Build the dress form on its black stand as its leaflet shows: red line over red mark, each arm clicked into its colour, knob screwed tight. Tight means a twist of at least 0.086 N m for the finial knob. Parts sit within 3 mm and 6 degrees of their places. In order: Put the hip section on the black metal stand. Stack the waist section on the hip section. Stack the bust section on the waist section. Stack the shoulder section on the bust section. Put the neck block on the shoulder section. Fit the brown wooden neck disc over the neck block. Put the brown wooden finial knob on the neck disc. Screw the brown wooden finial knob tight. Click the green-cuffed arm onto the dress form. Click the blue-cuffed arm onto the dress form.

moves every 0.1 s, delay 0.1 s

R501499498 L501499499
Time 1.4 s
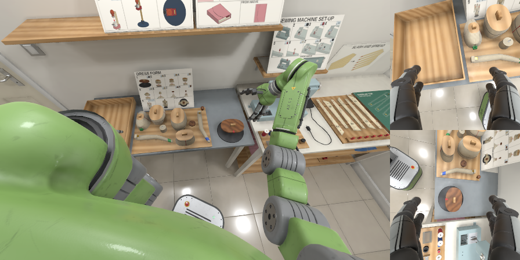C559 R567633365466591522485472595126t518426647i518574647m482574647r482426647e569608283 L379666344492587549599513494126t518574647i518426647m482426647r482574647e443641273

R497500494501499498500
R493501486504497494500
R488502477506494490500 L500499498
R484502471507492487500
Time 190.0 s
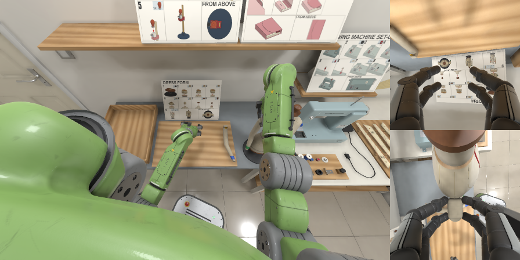C559 R585637347523597501496502400023t518481645i518520645m482520646r482481646e559594273 L497676362516571569403500523055t518535646i518464647m482464647r482535646e454637249

R502513498
R503506498
R504499498499500502500
R504495498
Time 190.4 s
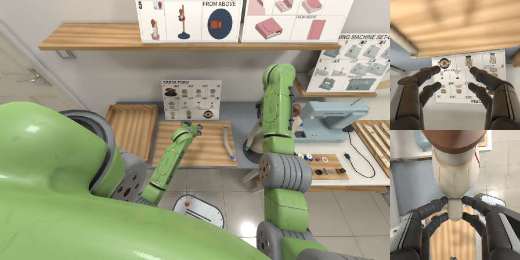C559 R584637347523597500496501400023t518481645i518520645m482520646r482480646e559594273 L497676362516571569403500523055t518535646i518464647m482464647r482535646e455637249

R502492498
hold
hold
hold
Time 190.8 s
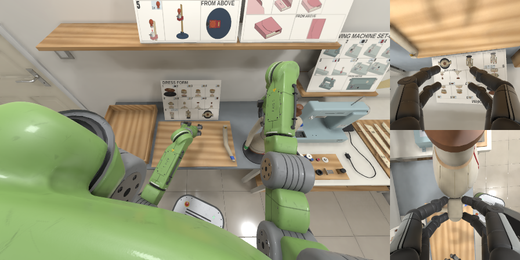C559 R584635346521598500496501400024t518481645i518520645m482520646r482481646e559592272 L496676361516571569403500523055t518535646i518464647m482464647r482535646e453637248

hold
R500498499
hold
hold
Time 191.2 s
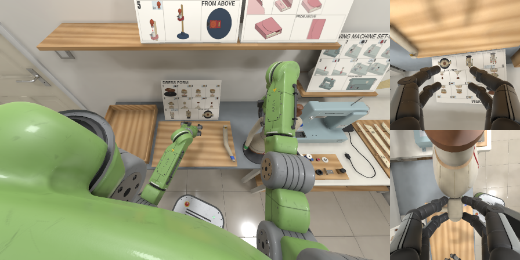C559 R584635346521598500496501400024t518480645i518520645m482520646r482481646e559592272 L497676361516571569403500523055t518535646i518464647m482464647r482535646e454637248

hold
hold
R499501498
R499504499t500518492i500473488m500472488r500527488
Rt500506498i500490497m500490497r500510497
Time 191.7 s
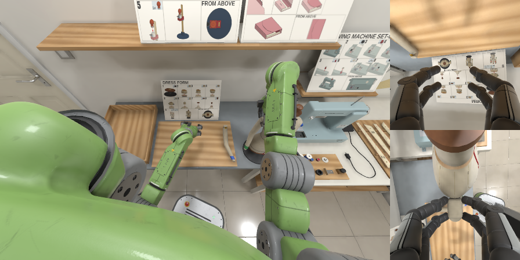C559 R584636346521598500496501400024t518480645i518520645m482520646r482481646e559593272 L497676361516571569403500523055t518535646i518464647m482464647r482535646e454637248

Rt500499500i500501500m500501500r500500501
R500499498t500499500i500501500r500499500
Rt500499500i500502500m500501500r500499500
Rt500498500i500502500m500501500r500498500
Rt500495500i500505500m500506500r500494500
Rt500490500i500508500m500511500r500489500
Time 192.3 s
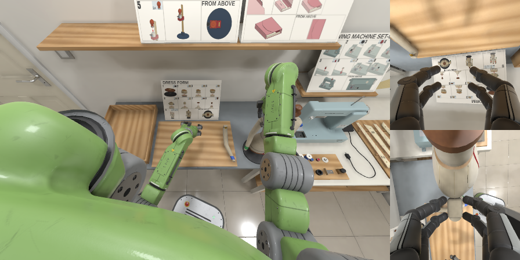C559 R584636346521598500496501400030t518477646i518523646m482522646r482478647e559593272 L497676361516571569403500523055t518535646i518464647m482464647r482535646e454637248

Rt500492501m500509500r500491500
Ri500505501m500505500r500495500
hold
hold
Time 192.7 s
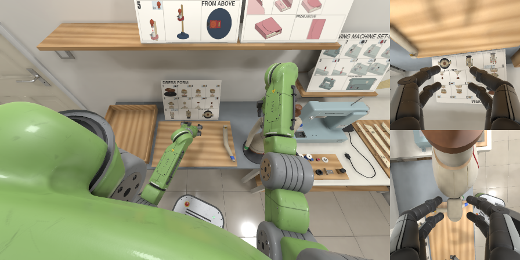C559 R584636346521598500496501400047t518468647i518531646m482532646r482468647e559593272 L497676361516571569403500523055t518535646i518464647m482464647r482535646e454637248

R498491499i500501500
R496482499t500499500i500502500m500501500r500499500
R495473499
R495468498
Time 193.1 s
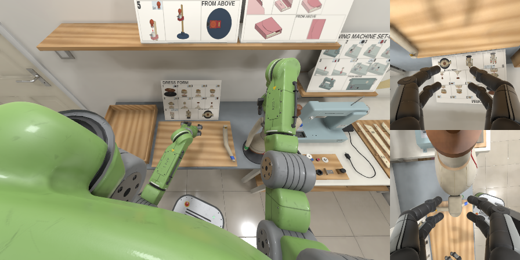C559 R583631346521598500496501400049t518468647i518532647m482532646r482468647e559591272 L497676361516571569403500523055t518535646i518464647m482464647r482535646e454637248

R497469499m500501500r500499500e500482505
R499475499e501488506
R500485499e501494505
hold
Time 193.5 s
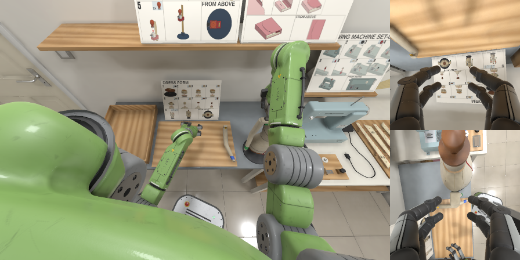C559 R582620346521598500496501400050t518467647i518533647m482533646r482467647e558584274 L497677361516571569403500523055t518535646i518464647m482464647r482535646e454637248

hold
hold
L507502499496500500500t500498500i500503500m500503500r500497500
L516505500491500499500t500497500i500506499m500506499r500495499
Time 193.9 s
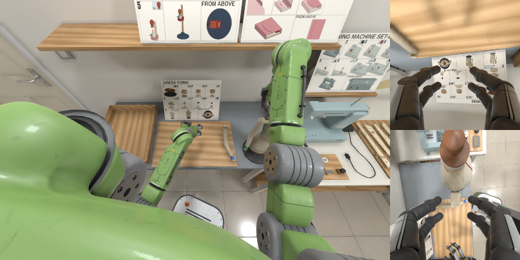C559 R582619346521598500496501400050t518467647i518533647m482533646r482467647e558584274 L497677361516571568403500523055t518535646i518465647m482464647r482535646e454637248

L524509502486499499500t500487498i500519496m500519496r500481496
L530511503483499499500t500499500i500502500m500501500r500499500
L538514503483498498500t500501501m500497501
L544517502485497497500t500505501i500492502m500492502r500508502
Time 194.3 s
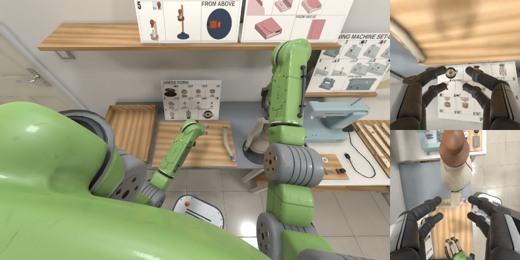C559 R582619346521598500496501400050t518467647i518533647m482533646r482467647e558584274 L508682362516583553402506521038t518529646i518475645m482474645r482526645e459638260

L547518502488497497500
L548519502490497496500
L549519501491496496500
L548519501491496497500
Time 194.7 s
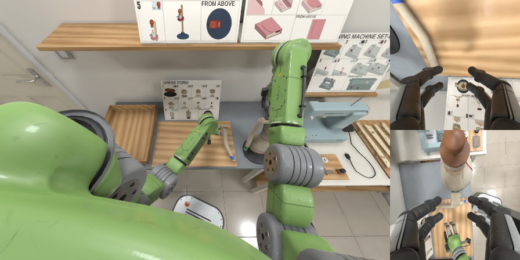C559 R582619346521598500496501400050t518467647i518533647m482533646r482467647e558584274 L529691363518591538402514513047t518532646i518469647m482468647r482531646e470636275

L548519502490496498500
L547519503489496500500
L539519503491497501500
L528519501493498501500
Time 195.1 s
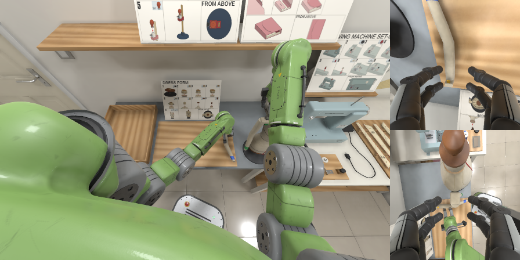C559 R582619346521598500496501400050t518467647i518533647m482533646r482467647e558584274 L549699364516595525401516505047t518532646i518469647m482468647r482531646e485631289

L514514499496499501500
L503507499
hold
L498500499500500499500
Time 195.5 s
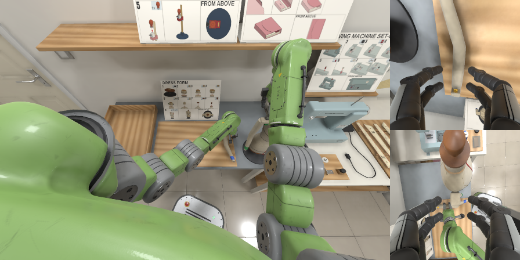C559 R582619346521598500496501400050t518467647i518533647m482533646r482467647e558584273 L555705364514597521401514502047t518532646i518469647m482468647r482531646e493626296

hold
hold
hold
hold
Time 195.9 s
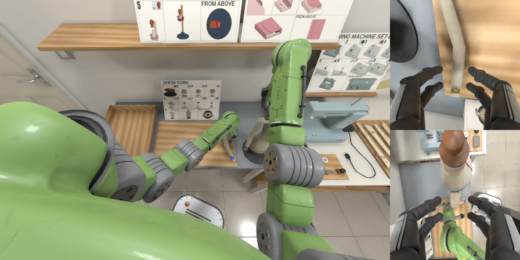C559 R582619346521598500496501400050t518467647i518533647m482533646r482467647e558584274 L555705364515597520401515502047t518532646i518469647m482468647r482531646e493626297

L500510499500500501500
L500520499499500502500
L500524499
L500522499
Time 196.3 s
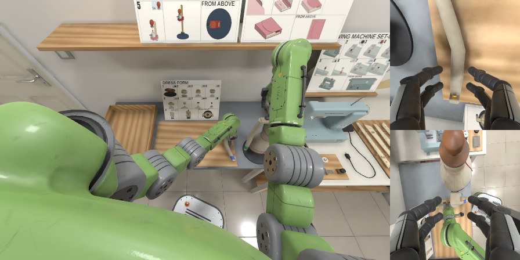C559 R582619346521598500496501400050t518467647i518533647m482533646r482467647e558584274 L555711364513597519401513502047t518532646i518469647m482468647r482531646e495625298

L499518499
L499512499
L499506498
hold
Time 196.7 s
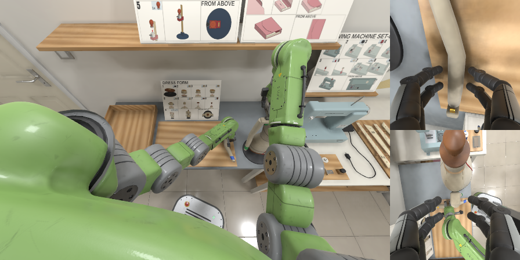C559 R582619346521598500496501400050t518467647i518533647m482533646r482467647e558584273 L555719364513597519401513502047t518532646i518469647m482468647r482531646e498624301

hold
R499499499 L499499499t500498500i500503500m500503500r500498500
Lt500496500i500505500m500505500r500495500
Lt500496500
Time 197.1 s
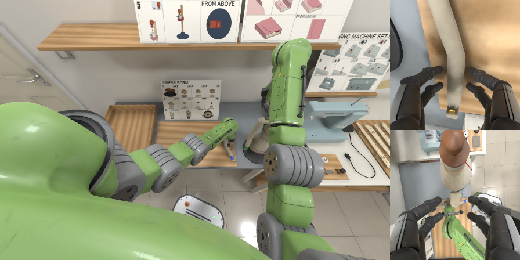C559 R582619346521598500496501400050t518467647i518533647m482533646r482467647e558584274 L555719364513597519401513502046t518531646i518470647m482469647r482531646e498624302

Lt500496500i500505500m500505500r500495500
Lt500496500i500505500m500505500r500495500
L499499499t500496500i500505500m500505500
Lt500496500i500505500m500505500r500495500
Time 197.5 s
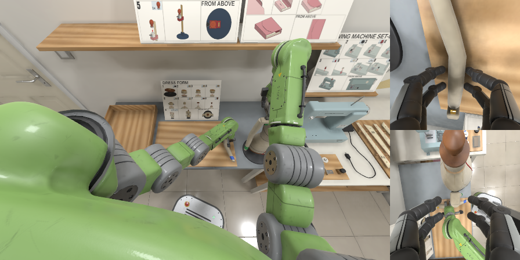C559 R582619346521598500496501400050t518467647i518533647m482533646r482467647e558583274 L555719364513597519401513502035t518526646i518475647m482475647r482525646e498624301

Lt500496500i500501500m500505500r500501500
Lt500496500i500499500m500502500
Lt500496501m500499500
Lt500496499i500509498m500508498r500491498
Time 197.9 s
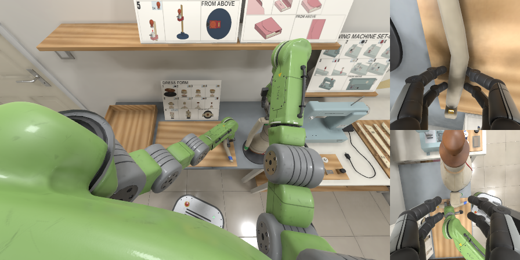C559 R582619346521598500496501400050t518467647i518533647m482533646r482467647e558584274 L555719364513597519401513502030t518522646i518476647m482478647r482526647e498624301

Lt500486495i500525491m500524491r500476492
Lt500477489i500538482m500538481r500463483
Lt500474487i500538479m500539478r500461480
Li500537480
